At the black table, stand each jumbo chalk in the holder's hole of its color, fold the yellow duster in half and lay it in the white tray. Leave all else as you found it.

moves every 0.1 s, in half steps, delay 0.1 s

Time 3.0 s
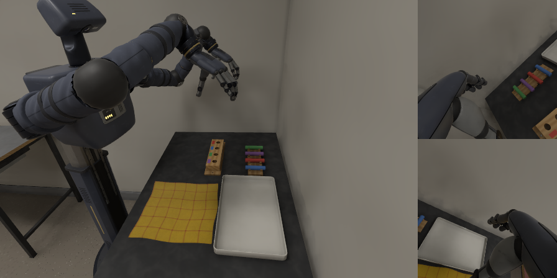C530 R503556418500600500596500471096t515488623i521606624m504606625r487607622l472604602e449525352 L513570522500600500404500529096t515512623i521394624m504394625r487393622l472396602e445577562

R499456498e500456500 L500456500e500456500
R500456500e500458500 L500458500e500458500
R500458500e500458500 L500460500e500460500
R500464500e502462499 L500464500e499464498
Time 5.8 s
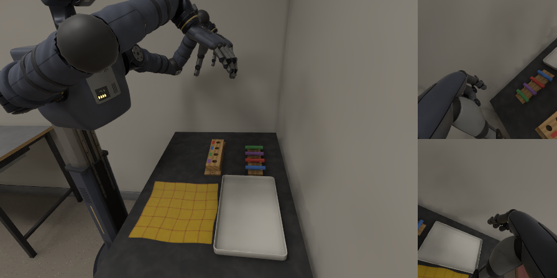C530 R503542418500600500596500471096t515488623i521606624m504606625r487607622l472604602e449510351 L514558521500600500404500529055t515503625i515410626m506457574r490460566l479461560e444565561

L521566467496484498500t500490500i500510500
L526582459492470495500t500489500i500512500
L528590458490456492500t500487500i500511500
L527592456487448492500i500505500
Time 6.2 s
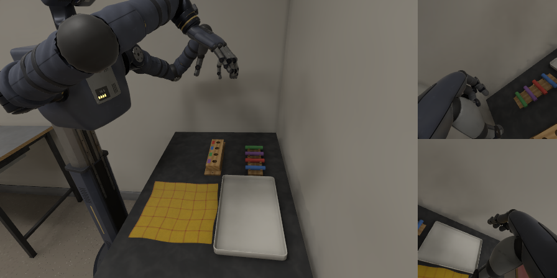C530 R503542418500600500596500471096t515488623i521606624m504606625r487607622l472604602e449510351 L519575513503600496400504508035t515490625i515423626m506457574r490460566l479461560e443575557

L527590456487446492500t500490500i500505500
L527590456487446492500t500499500i500505500
L525590458488446489500t501488498i502518496m500500498r500500498l500500498
L525588458488444489500t500497500i500501500m500499500r500500499l501500500
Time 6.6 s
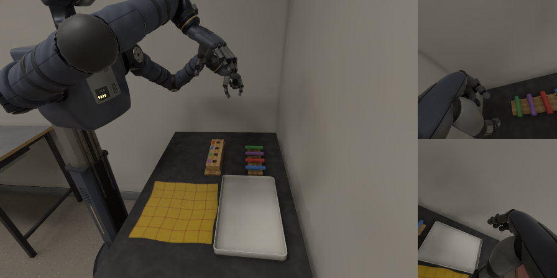C530 R503542418500600500596500471096t515488623i521606624m504606625r487607622l472604602e449510351 L526596502515598489407510464018t516478624i516435624m506457573r490460565l478461559e442588548

L526588459487444492500t501488498i501509498m500500499r500500499l500500499
L526588459487444492500t499502501i498492502m500500501r500500501l500500501
L525590458487444492500i499494501
L525590458487444492500t499505501
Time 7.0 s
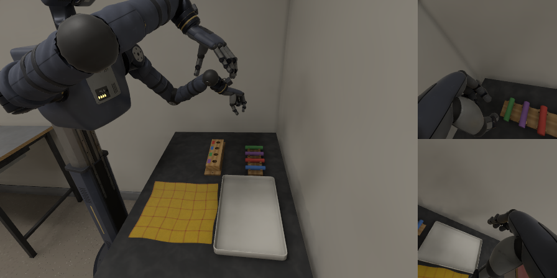C530 R503542418500600500596500471096t515488623i521606624m504606625r487607622l472604602e449510351 L531613495524596487427509432018t515477624i515430625m506457574r490460566l478461559e443602531

L525588458489444490500i500497500
L525590458489444490500
L527590456487446492500e509526404
L527594456487448492500e515516406
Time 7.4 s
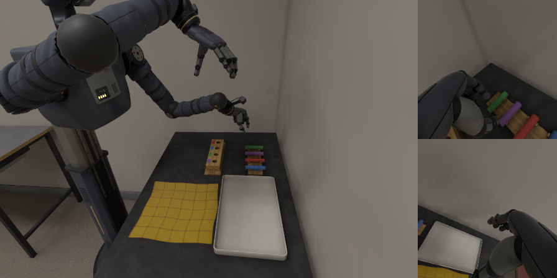C530 R503542418500600500596500471096t515488623i521606624m504606625r487607622l472604602e449510351 L538634484536593491465504407022t515479625i515428625m506457574r490460566l478461560e445610509

L527596456489450490500e519506409
L523590459491462494500e526496433
L520576465495478496500e529488457
L515556479497488499500e522490471
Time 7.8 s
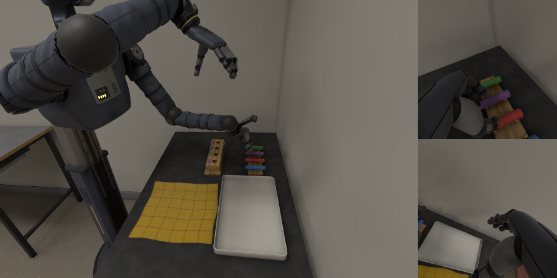C530 R503542418500600500596500471096t515488623i521606624m504606625r487607622l472604602e449510351 L543651477541591495487501401022t515479625i515428625m506457574r490460566l478461560e450610495

L508538487
L503520493
hold
hold
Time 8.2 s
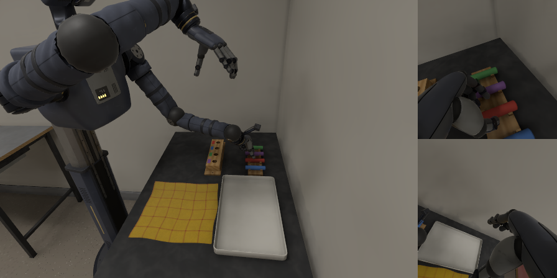C530 R503542418500600500596500471096t515488623i521606624m504606625r487607622l472604602e449510351 L544656475541591495489500401022t515479625i515428625m506457574r490460566l478461560e451609492

hold
hold
L501510502499500498500
L503522501
L501532502
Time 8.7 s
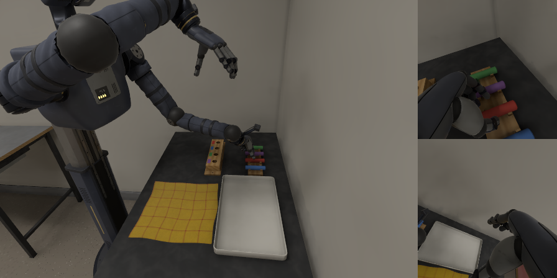C530 R503542418500600500596500471096t515488623i521606624m504606625r487607622l472604602e449510351 L545659475542591495489500401022t515479625i515428625m506457574r490460566l478461560e451609492

L502534499502500499500
L500532500
L500526500t500495500i500504500
L500518500t500494500i500505500
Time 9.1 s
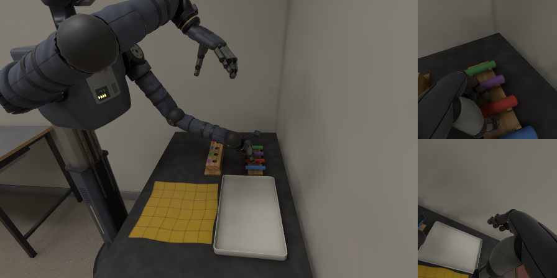C530 R503542418500600500596500471096t515488623i521606624m504606625r487607622l472604602e449510351 L545665476542591496489500401021t515478625i515428626m506457574r490460566l478461560e451609490

L499510498t500494500i500505500
L500504500t500495500i500505500
Lt500495500i500505500
Lt500495500i500505500
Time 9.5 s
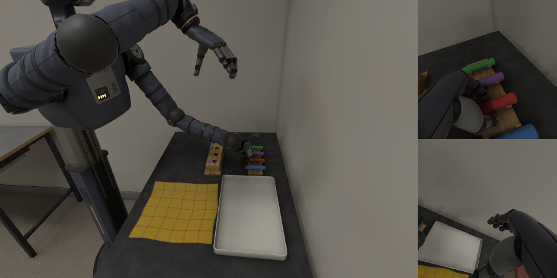C530 R502542418500600500596500471096t515488623i521606624m504606625r487607622l472604602e449510351 L545666475542590496489500401011t515472625i516435626m506457574r490460566l478461560e452609489

Lt499495500i500506500
Lt500498499i500502499
Lt500492497i501508497m500500499r500500499l501500499
Lt501485495i502514495m500500497r500500497l501500497
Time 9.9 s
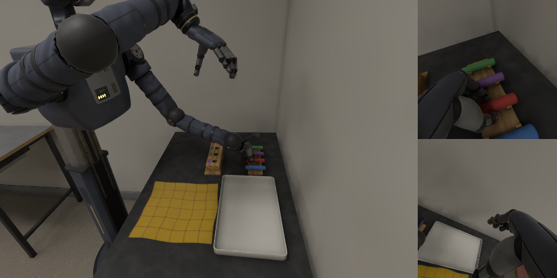C530 R502542418500600500596500471096t515488623i521606624m504606625r487607622l472604602e449510351 L545666475542590495489500401009t516470624i516437625m506457574r490460566l479461559e452609490

Lt501481494i503516494
Lm500500497r500500497
Lm500500497r500500497l501500498
L500500500t500490498i501509498m500500497l501500498
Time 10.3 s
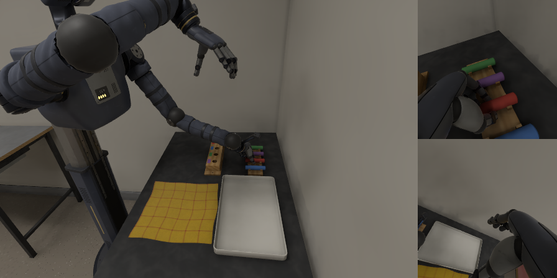C530 R502542418500600500596500471096t515488623i521606624m504606625r487607622l472604602e449510351 L545666476542591496489500401007t516469624i516438625m506456570r490460562l479461556e452609490

L500494500t500493498i500506498m500500497r500500497l500500498
L500486500m500500497r500500497l500500498
L497468502503502501500i500507498m500500497l500500498
L491454508508508502500m500500497r500499498l500499498
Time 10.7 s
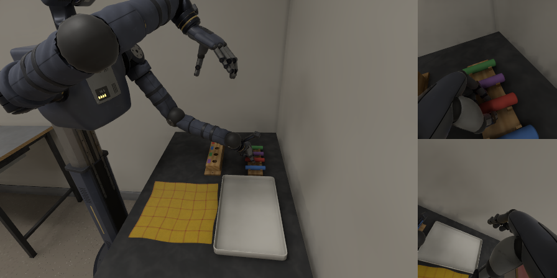C530 R503542418500600500596500471096t515488623i521606624m504606625r487607622l472604602e449510351 L544663476542591496489501401008t516469624i516437625m506456566r490460559l479460554e451609490

L479450519520526506500e482508550
L466456529533542510500e474508574
L463466531541550512500t500492498i501508498m500499499r500499499l500499499e474504581
L464474528544552512500t501490497i502510497m500499499
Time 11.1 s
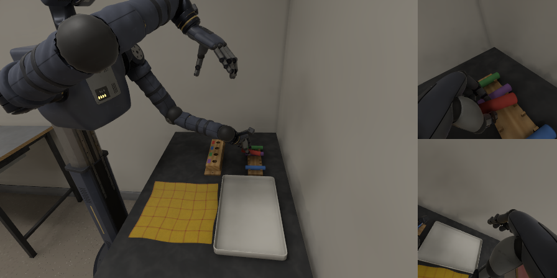C530 R503542418500600500596500471096t515488623i521606624m504606625r487607622l472604602e449510351 L538654481536593506463520409008t515469624i515437625m507456564r490459558l478459552e446611504

L467478526544552512500t501488497i502512497m500499499r500499499l500499499
L467482526544552512500t501493498i501507498r500499499
L465484527544554512500
L464486528544554512500t501492498i501508498r499499499
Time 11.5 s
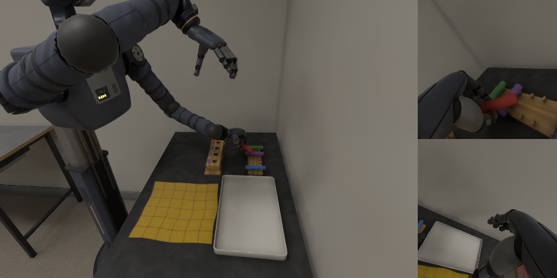C530 R503542418500600500596500471096t515488623i521606624m504606625r487607622l472604602e449510351 L530649488533591525427542446009t515469624i515437625m507455563r490458557l478458551e442608521

L462486530544554512500i501507498e490460588
L462486530544552512500i501508498e494450585
L462488530543552515500
L462490530543552515500t500493498i501507498
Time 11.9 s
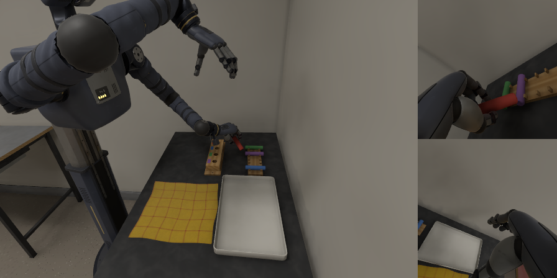C530 R503542418500600500596500471096t515488623i521606624m504606625r487607622l472604602e449510351 L523646494537585538411544487008t515469624i515437625m507455563r489457556l478458551e439598539

L460492531544554512500
L460490531544554512500
L460492531544552512500t501491498i501509498
L460492531542552513500i501508498
